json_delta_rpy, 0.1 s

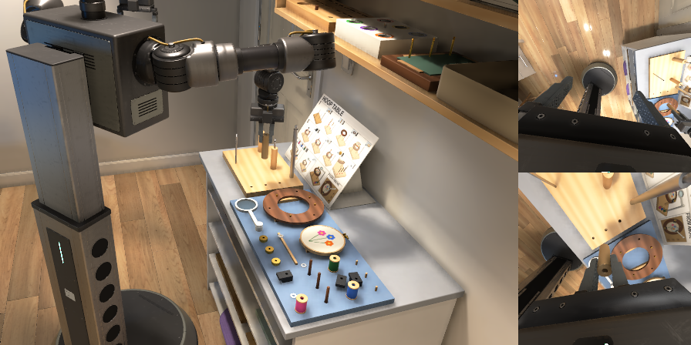R 444 -318 223, 0 0 -100, 54 -84 0, 22. L 420 221 499, 0 0 -100, 42 -91 0, 110. Base. Camera -809 -1058 930, 74 45 -50, 54 -84 5

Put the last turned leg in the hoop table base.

{"right": {"position": {"x": 10.3, "y": 21.6, "z": 1.4}, "grip": 0.00}}
